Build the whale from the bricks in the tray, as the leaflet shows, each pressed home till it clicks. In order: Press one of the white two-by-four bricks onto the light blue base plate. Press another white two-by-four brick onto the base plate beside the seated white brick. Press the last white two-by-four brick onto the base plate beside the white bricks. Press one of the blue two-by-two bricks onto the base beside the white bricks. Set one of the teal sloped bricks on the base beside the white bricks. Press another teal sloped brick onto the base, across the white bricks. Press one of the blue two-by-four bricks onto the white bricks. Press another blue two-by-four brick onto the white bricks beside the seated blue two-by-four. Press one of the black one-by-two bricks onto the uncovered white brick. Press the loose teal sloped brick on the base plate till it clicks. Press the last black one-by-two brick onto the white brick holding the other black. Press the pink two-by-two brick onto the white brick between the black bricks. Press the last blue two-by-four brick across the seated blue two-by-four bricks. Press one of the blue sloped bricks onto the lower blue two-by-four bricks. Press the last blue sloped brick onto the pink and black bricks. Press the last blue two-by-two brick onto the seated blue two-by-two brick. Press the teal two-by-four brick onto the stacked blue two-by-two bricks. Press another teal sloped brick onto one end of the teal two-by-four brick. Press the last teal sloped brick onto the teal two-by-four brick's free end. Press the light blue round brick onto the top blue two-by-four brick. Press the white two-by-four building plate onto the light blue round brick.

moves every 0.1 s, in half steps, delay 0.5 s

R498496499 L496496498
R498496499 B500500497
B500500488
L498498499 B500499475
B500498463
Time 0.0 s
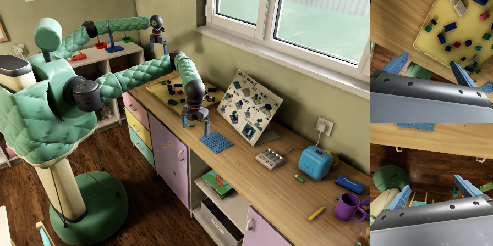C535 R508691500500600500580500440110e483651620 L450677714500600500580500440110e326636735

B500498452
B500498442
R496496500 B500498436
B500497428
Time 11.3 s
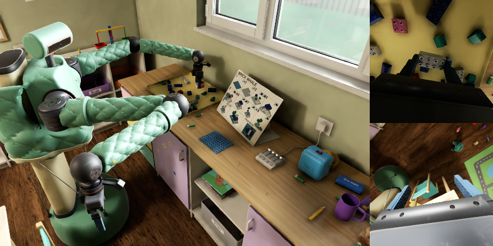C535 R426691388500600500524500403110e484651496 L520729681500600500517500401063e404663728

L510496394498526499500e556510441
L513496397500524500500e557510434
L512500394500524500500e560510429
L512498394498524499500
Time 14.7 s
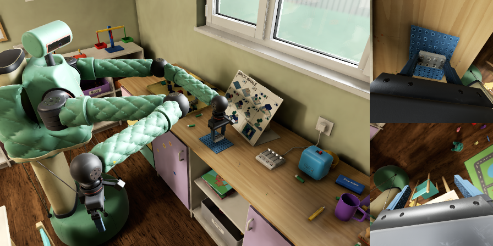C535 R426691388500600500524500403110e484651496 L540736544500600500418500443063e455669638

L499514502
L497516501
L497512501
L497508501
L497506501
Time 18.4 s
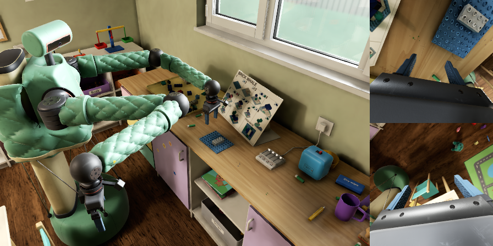C535 R426691388500600500524500403110e484651496 L532730581501600500436500423073e445664674

L476492602500480500500e461500561
L476494607500480500500e460500558
L476494602500480500500e460504554
L476496607499478502500e458508553
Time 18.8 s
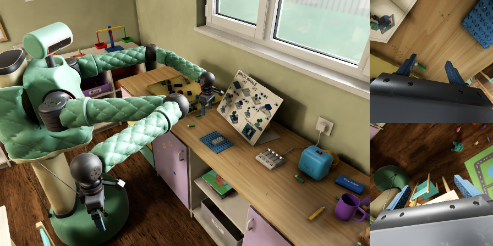C535 R426691388500600500524500403110e484652496 L527728605500600500450500414073e436664692

L476494607500478500500e453502555
L476496602500480500500
L475496604500480500500
L476496607500478500500
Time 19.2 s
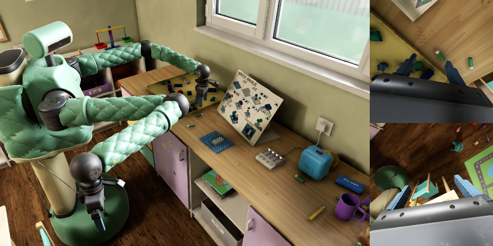C535 R426691388500600500524500403110e484651496 L522728627500600500463500407073e425663708

L477498605500480500500e459502538
L477498605500480500500e455500538
L476498607500478500500e453504537
L475500606502478501500e455508533
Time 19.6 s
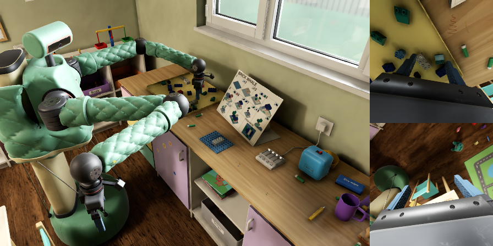C535 R426691388500600500524500403110e484651496 L517727650500600500479500402073e412663721

L475500604502480501500e459504529
L476500602500480500500
L478500603500480500500
L477502605500478500500
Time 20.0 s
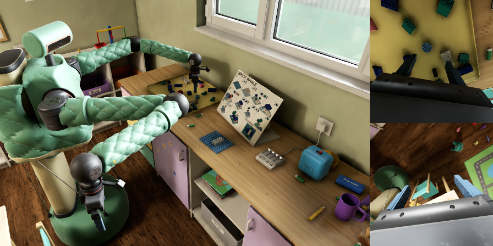C535 R426691388500600500524500403110e484651495 L512727672501600500495500400073e399662731

L476504602500478500500e471502519
L477504605500480500500
L477504600500480500500
L477510600500480500500
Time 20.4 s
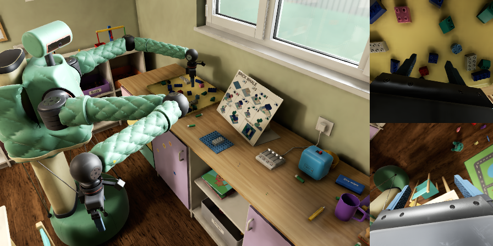C535 R426691388500600500524500403110e484651496 L507728695500600500511500401073e388663739

L480514590500482500500e480508508
L484516568502484501500
L489514539503490499500
L493510519
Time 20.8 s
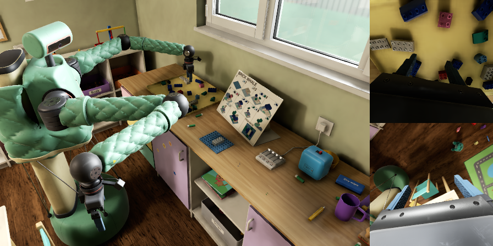C535 R426691388500600500524500403110e484652496 L502729718500600499526499404073e378663744

hold
L499496497500500500500
hold
hold
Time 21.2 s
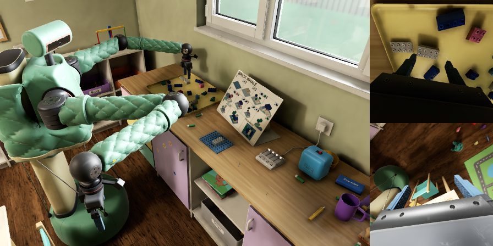C535 R425691388500600500524500403110e484651496 L499734733500600500537500407073e373665746

L501502498
L502508496
L502516496
L502522496
L501526498
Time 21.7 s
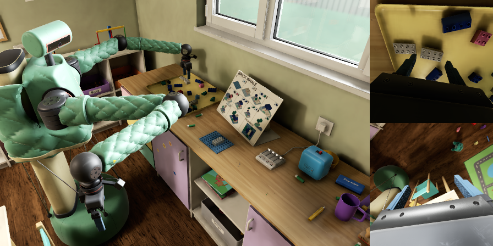C535 R426691388500600500524500403110e484651496 L499734734500600500537500407073e372665746

L500524500
L498522499
L498516499
L498508499
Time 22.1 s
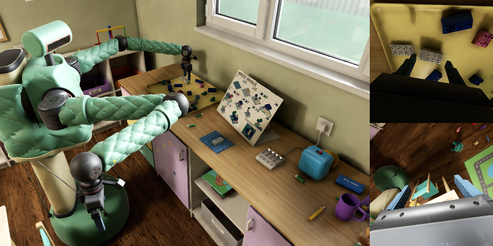C535 R426691388500600500524500403110e484651496 L499738733500600500537500407073e374667746

hold
hold
hold
hold
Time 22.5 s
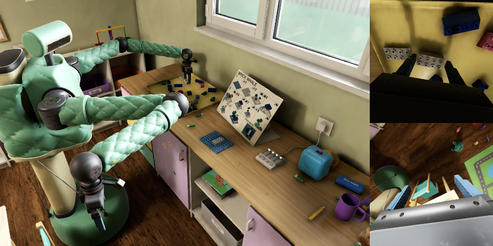C535 R426691388500600500524500403110e484651496 L500744734500600500537500407073e374669745

hold
L500496496
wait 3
L498496499500500500460
L498496499500500500460
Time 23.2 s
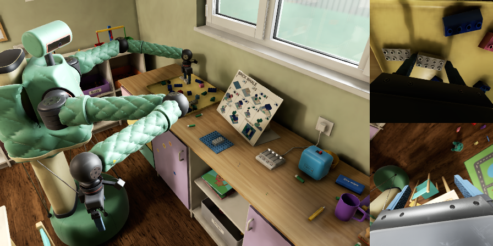C535 R426691388500600500524500403110e484651496 L500744733500600500537500407073e374669745

L498496499500500500460
L498496499500500500490
L498482499500500500490
L499456497500500500490e516484495
L501444480500504500500
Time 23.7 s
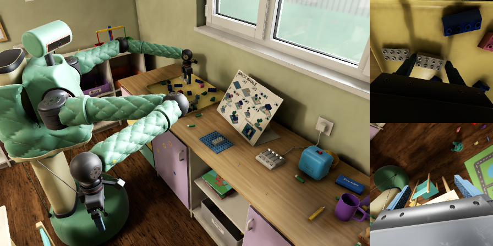C535 R426691388500600500524500403110e484651496 L500744733500600500537500407063e374669745

L506448452500512500500
L514462422502518501500
L517474406502520501500
L519480393500522500500e551498474
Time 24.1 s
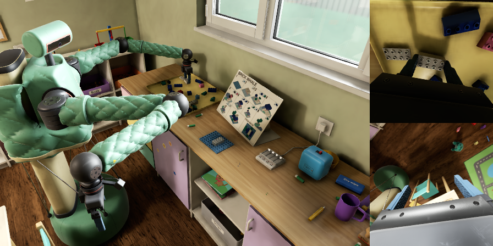C535 R426691388500600500524500403110e484651496 L500741733500600499537500407063e374667746

L518484395498522499500e554494473
L518486391498522499500
L517490393500522500500
L519488393500522500500
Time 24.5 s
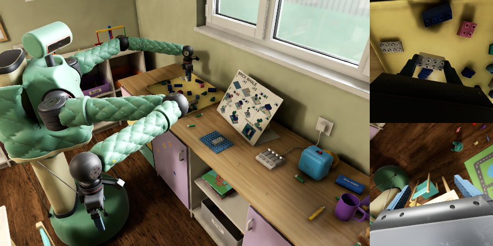C535 R425691388500600500524500403110e484652496 L503732718500600500526500403063e379665744

L517492393500522500500e562502459
L517492393500522500500e567498455
L517492393500522500500e569500451
L516496394500522500500e564506451
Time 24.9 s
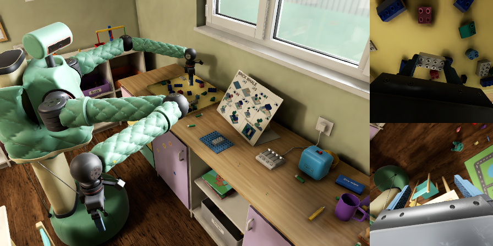C535 R426691388500600500524500403110e484652496 L507730696500600500510500400063e388664739

L518492395498522499500e563508449
L518492395498522499500e565506445
L518496395500522500500e565506441
L517498393500522500500e569510433
